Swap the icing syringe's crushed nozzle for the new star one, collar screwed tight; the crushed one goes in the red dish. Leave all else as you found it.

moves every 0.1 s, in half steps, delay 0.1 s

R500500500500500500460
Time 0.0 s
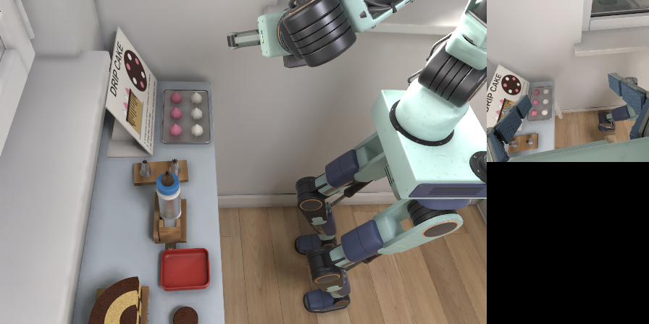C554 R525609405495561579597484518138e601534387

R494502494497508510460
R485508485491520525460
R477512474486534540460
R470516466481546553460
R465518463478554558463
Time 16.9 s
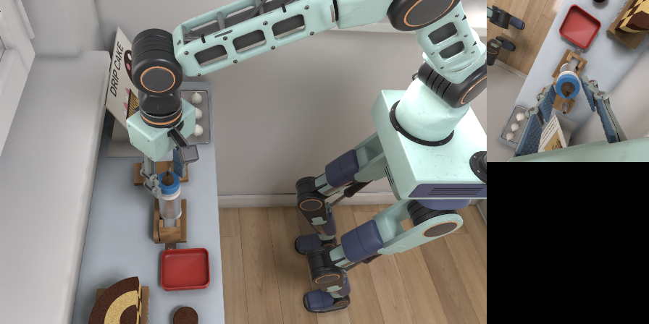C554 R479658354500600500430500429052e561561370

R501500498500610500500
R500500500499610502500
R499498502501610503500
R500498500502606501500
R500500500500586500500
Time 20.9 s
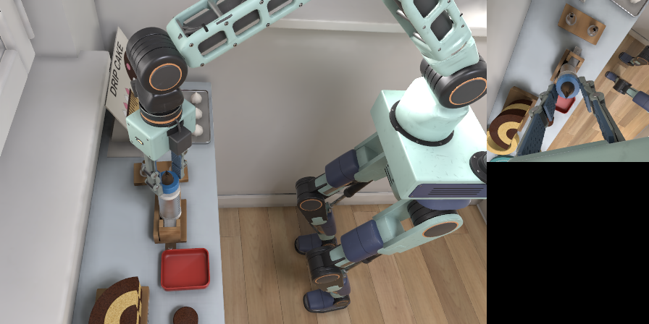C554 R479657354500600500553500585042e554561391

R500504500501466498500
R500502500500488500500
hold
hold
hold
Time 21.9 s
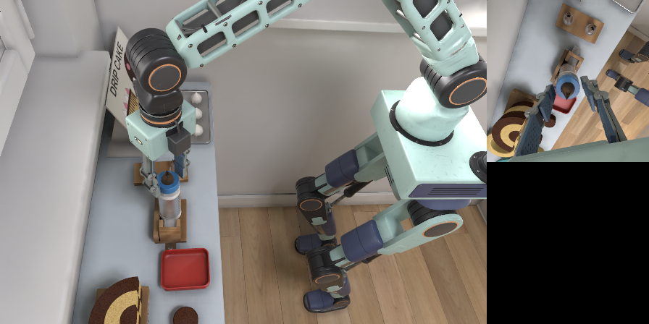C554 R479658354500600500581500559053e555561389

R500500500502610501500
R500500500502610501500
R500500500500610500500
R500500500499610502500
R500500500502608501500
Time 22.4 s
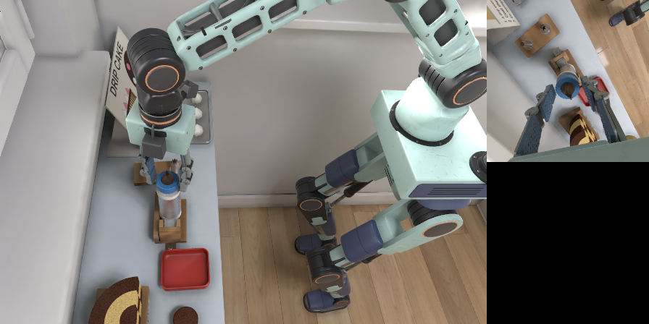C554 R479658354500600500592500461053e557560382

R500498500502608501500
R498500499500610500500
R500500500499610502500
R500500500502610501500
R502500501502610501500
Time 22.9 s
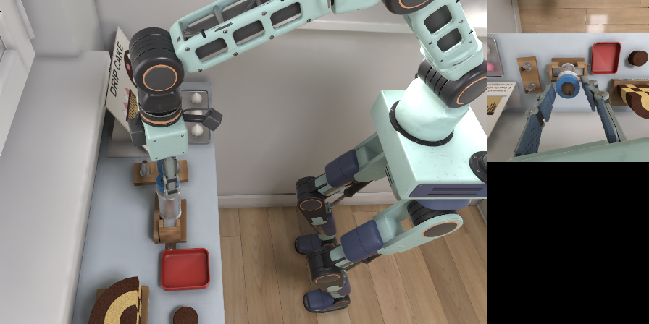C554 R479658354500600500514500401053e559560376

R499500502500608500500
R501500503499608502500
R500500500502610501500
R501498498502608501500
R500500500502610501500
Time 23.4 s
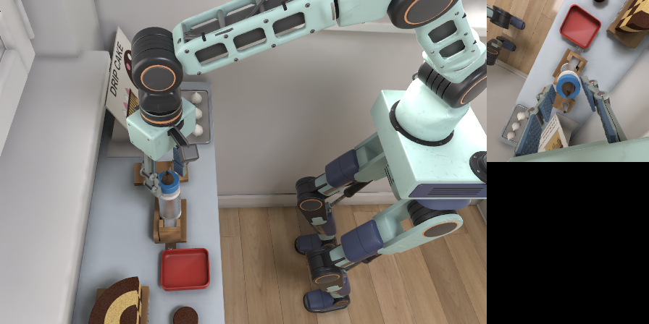C554 R479658354500600500430500429053e561561371

R499500502499608502500
R500500500499608502500e509508471
R500500500502610501500
R501500498502606501500
R500500500499586502500
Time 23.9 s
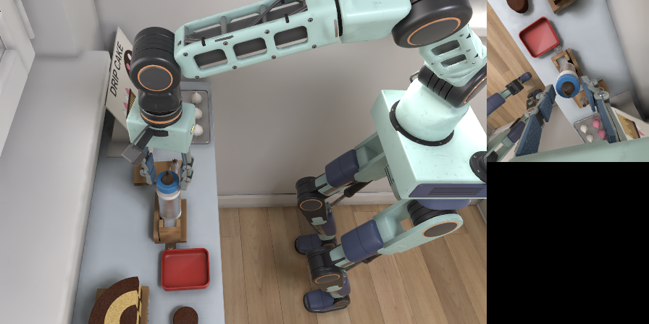C554 R479658354500600500405500532053e563564362

R499500502499562502500
R500498500500534500500
R500500500
hold
R500500500500498500460
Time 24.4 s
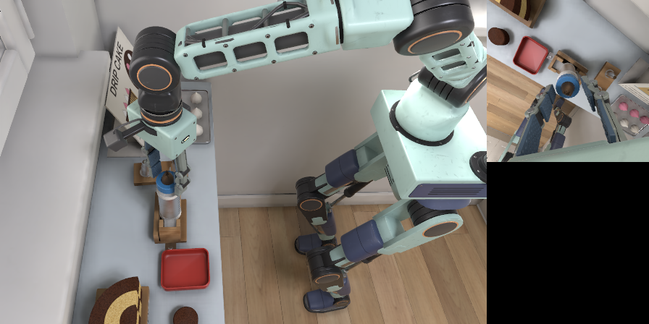C554 R479658354500600500419500558053e564565361

R500500500500500500460
R500500500500500500460
R500500500500500500460
R500500500500500500490
R500500500500500500490
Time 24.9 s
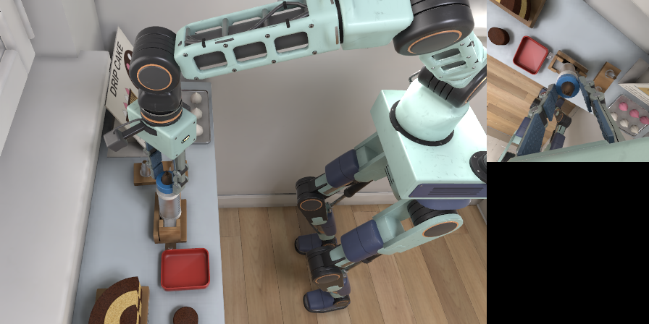C554 R479658354500600500419500558043e564565361

R500500500500496500490
R500500500500476500500
R500500500500452500500
R500500500500424500500
R500500500501404498500
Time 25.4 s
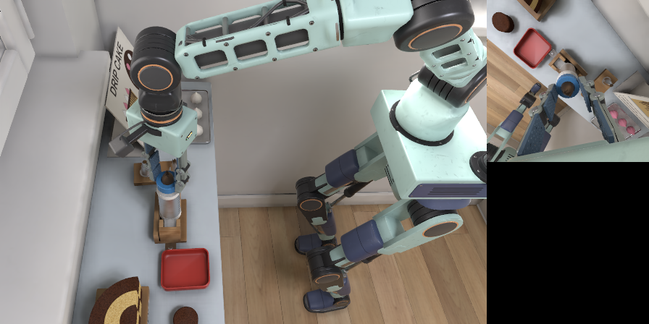C554 R479658354500600500407500536043e564564362

R500500500501394498500
R500500500499390497500
R500500500499390497500
R500502500499390497500
R503502499499390497500
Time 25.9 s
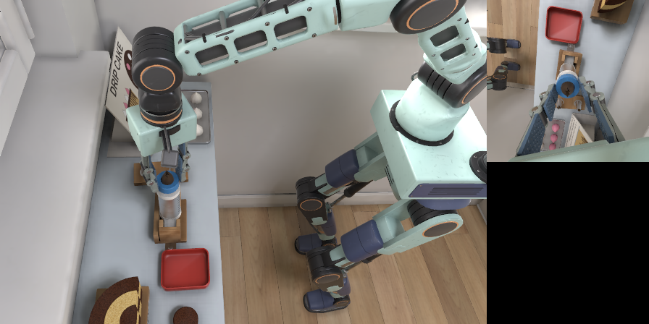C554 R479657354499600500426499433043e561561370

R503502499499390497500
R502502501501390498500e493498517
R500502500501390498500
R500502500501392498500
R500502500501392498500
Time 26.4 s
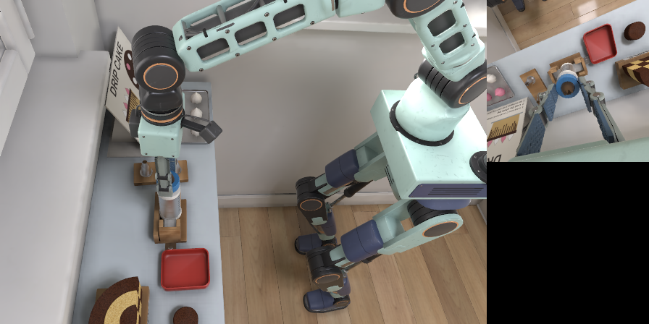C554 R479657354500600499519499402043e560560376

R500502500501390498500
R500502500501388498500
R500502500501390498500
R500502500500390500500
R500502500500390500500
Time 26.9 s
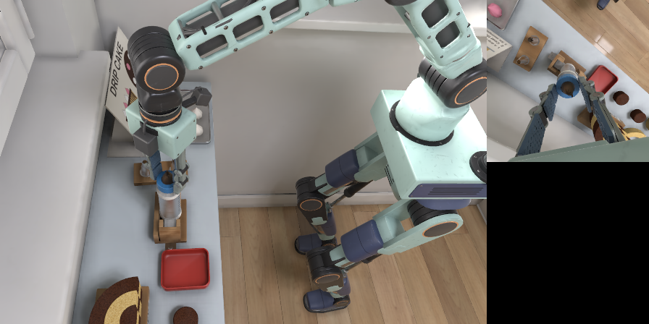C554 R479657354500600500594500465043e557560383

R500502500500390500500
R500502500499392497500
R500502500499392497500
R500502500498390499500
R500502500498394499500
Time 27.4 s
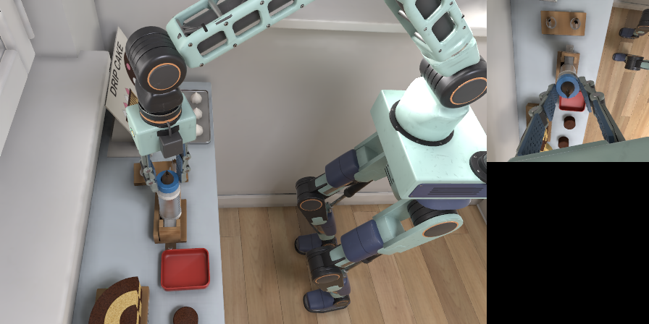C554 R479657354500600500578500562043e555561390

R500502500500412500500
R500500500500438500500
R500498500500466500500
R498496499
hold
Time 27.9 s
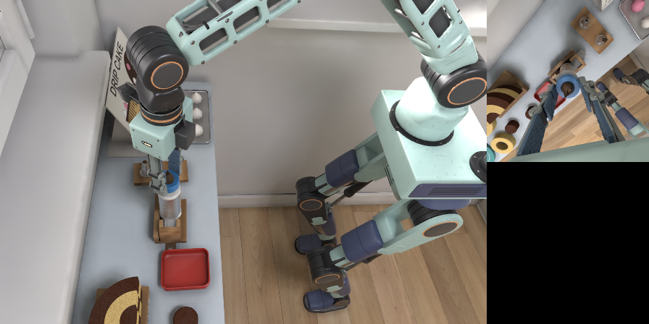C554 R479656354500600500539500592043e554561393

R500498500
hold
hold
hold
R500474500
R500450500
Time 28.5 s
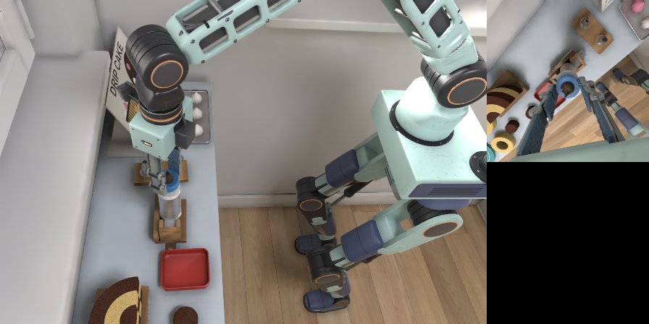C554 R479656354500600500539500592043e554560393

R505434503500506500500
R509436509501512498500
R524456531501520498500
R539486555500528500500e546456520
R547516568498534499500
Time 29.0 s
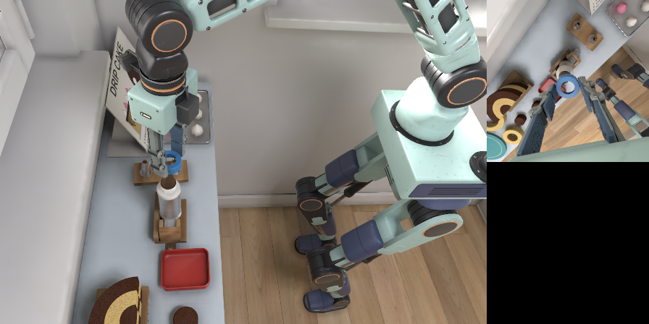C554 R483642359500600500550500587043e562552396

R544536571500536500500
R536552573501536498500
R529558572501536498500
R522564569500536500500
R517566566500534500500
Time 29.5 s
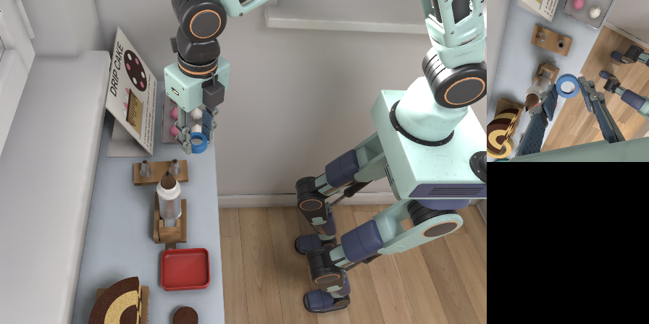C554 R492652376500600500573500568043e569547401

R511570565500534500500
R506574562501536498500
R499576558503536499500
R492578553502534501500
R489582546501534503500
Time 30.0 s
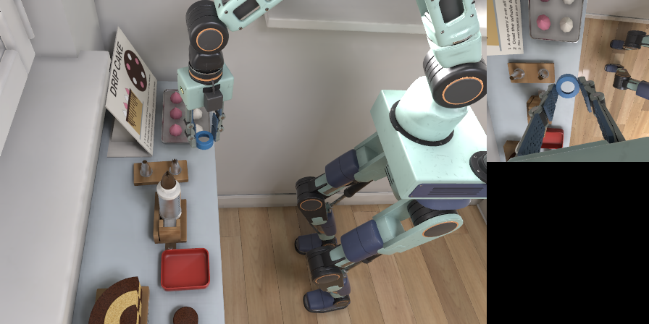C554 R494674395500600500593500537043e562552406

R486582538499534502500
R489574526500530500500
R492564514502524501500
R497548505502514501500
R500532500
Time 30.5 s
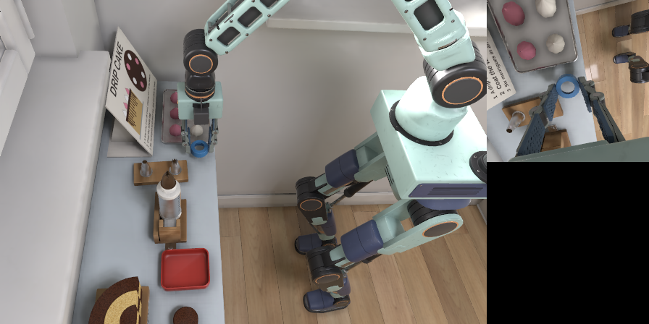C554 R491694402500600500599500511043e552562407

R498516499
hold
hold
hold
R500500500500500500513
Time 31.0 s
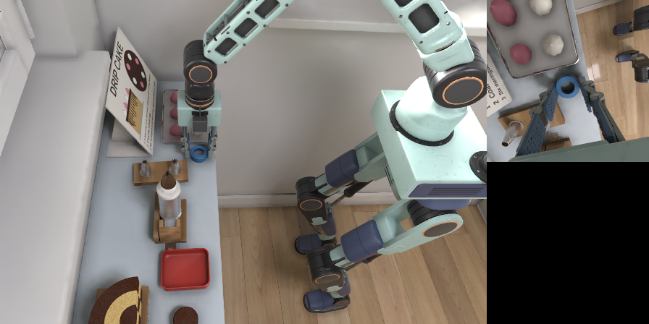C554 R491697402500600500600500510043e551563407

hold
hold
hold
R500486500
R500462500499504502500
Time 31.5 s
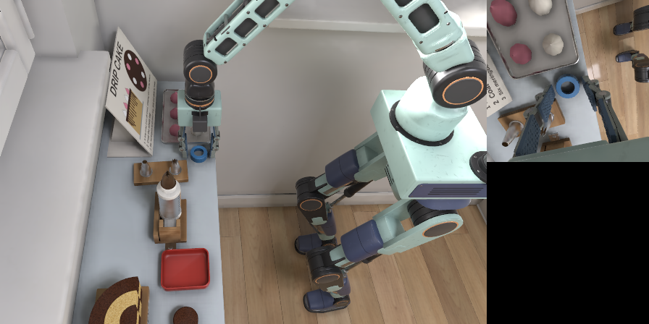C554 R491697402500600500600500510056e551563407

R500442496498514504486
R499436488496526507500
R500436479495534509500
R497438471495538509500
R496442466495538509500
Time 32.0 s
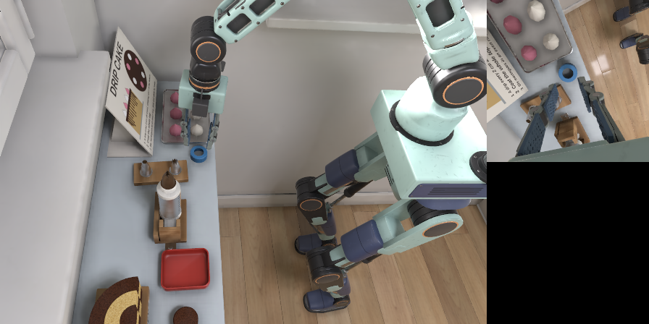C554 R491681399494600498599506489042e560554405

R496446461494536508500
R497446460494536508500
R496448457491538509500
R493450453491536509500
R494450452491536509500
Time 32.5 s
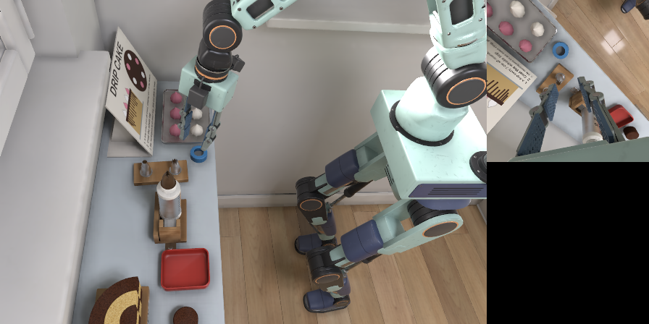C554 R490666388484599494588512455042e570546399

R495452450489536508500
R495454450489536508500
R494456452487536507500
R493456449487536507500
R492458446487536507500
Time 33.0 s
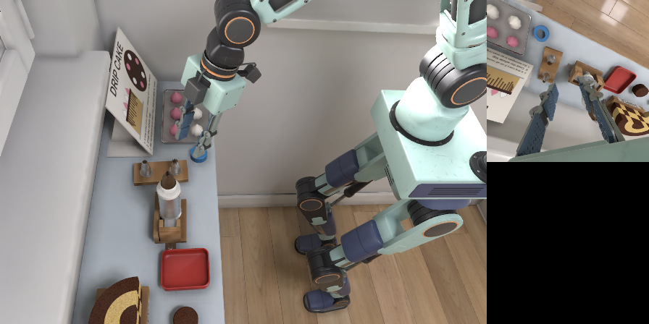C554 R488652373474596491564510424042e581541393

R492458443487534507500
R491464445486534506500
R490468442486534506500
R486484450486530506500
R485506465491520504500
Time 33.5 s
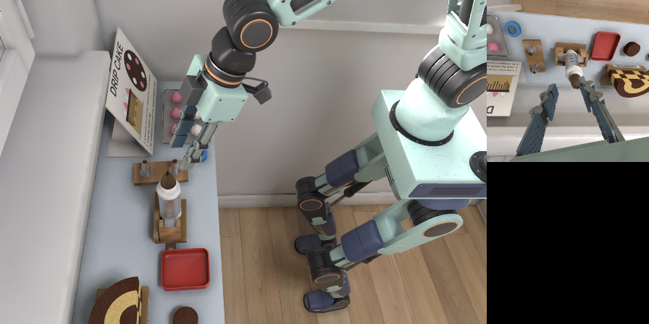C554 R486643358466593488537502407042e585539388

R488516484495510502500
R494510494497504501500
hold
hold
R493524496
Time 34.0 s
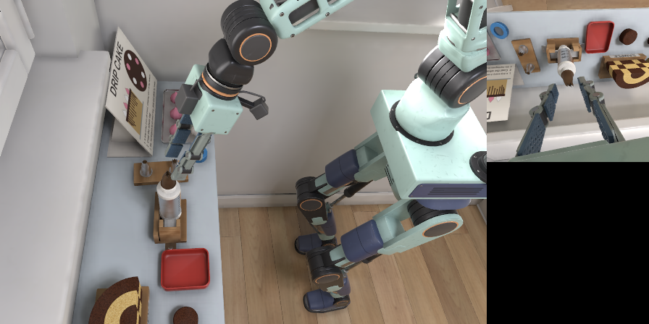C554 R484645356464593488532500405042e584540387

R485544494500500500489
R483550493
R487538495e477516483
R492520498
R496506498
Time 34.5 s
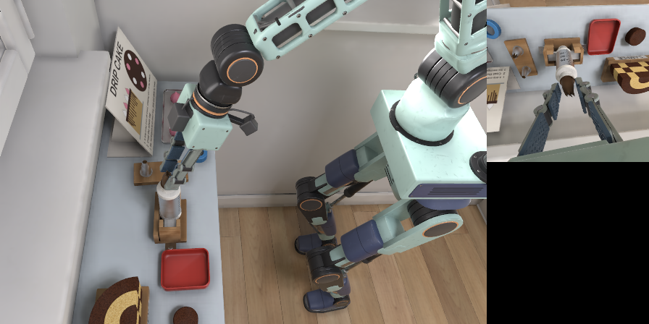C554 R481655354464593488532500405031e577544383

hold
R502500501500500500488
R500500500
hold
hold
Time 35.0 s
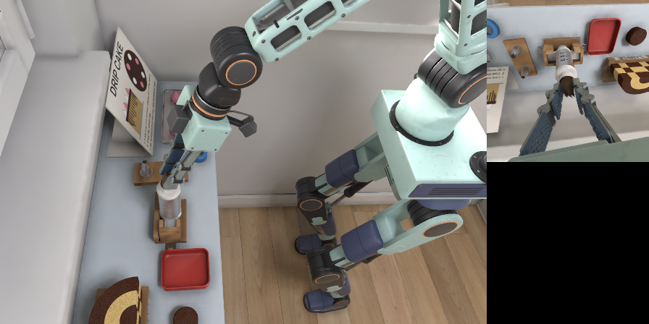C554 R481655354464593488532500405022e577544383

hold
R500500500500500500496
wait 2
R501480498
R503462495500498500500
R509468475500496500500
R516490452500494500500
R523518431500492500500
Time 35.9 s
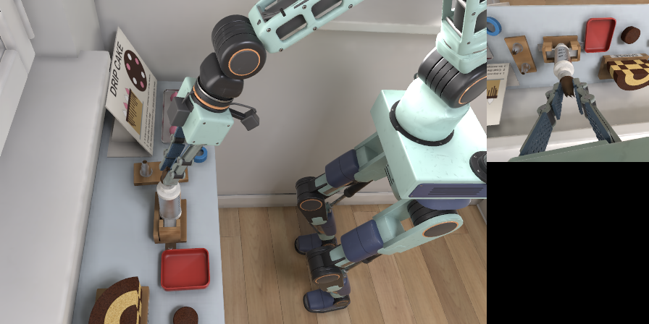C554 R482650352464593487534500406022e580543383

R527540424500490500500
R525558427500488500500
R524570434500488500500
R520580445500490500500
R516586457499490502500
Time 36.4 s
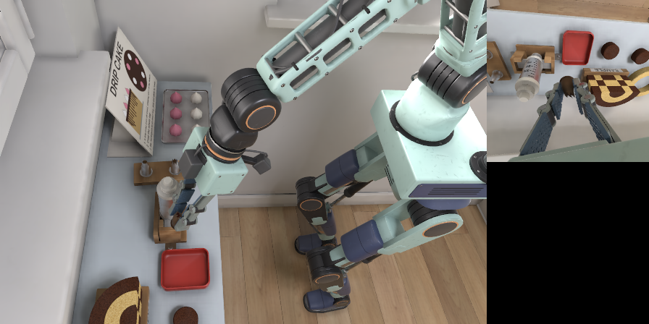C554 R488662333466593484542500409022e577547375

R512590470497490501500
R509590482498490499500
R504574493500492500500
R502550496500494500500
R502526501
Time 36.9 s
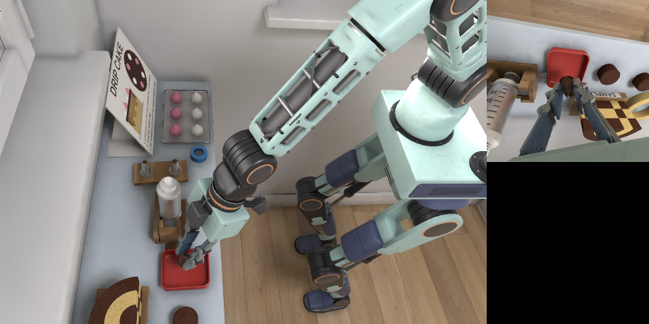C554 R491685326467593481550500413022e567557368

hold
R500500500
hold
hold
hold
R502520501
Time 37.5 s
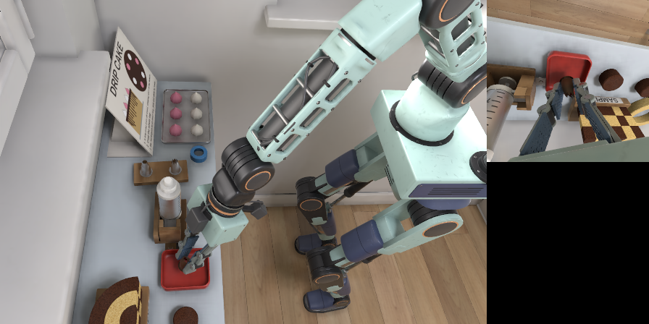C554 R491688326468593481551500414022e565559368

R502538501
R500540500
R500530500
R500514500
hold
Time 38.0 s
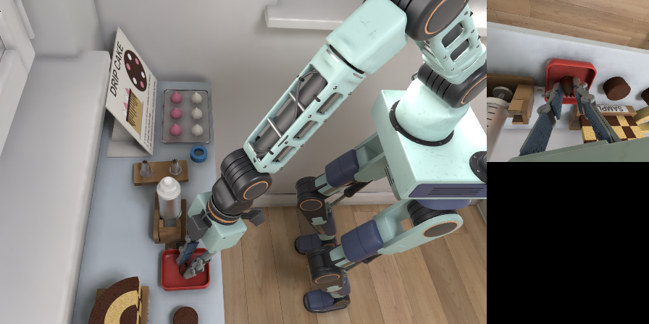C554 R491696326467593481551500414022e562563366

R502506501500500500500
hold
hold
R500500500500500500500
hold
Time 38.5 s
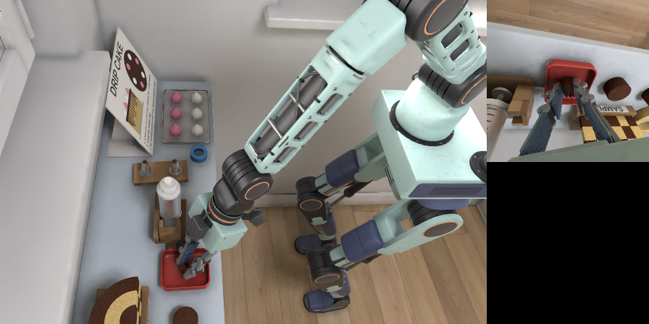C554 R491696326467592480551500414022e562563366

hold
hold
R500500500500500500512
hold
hold
hold
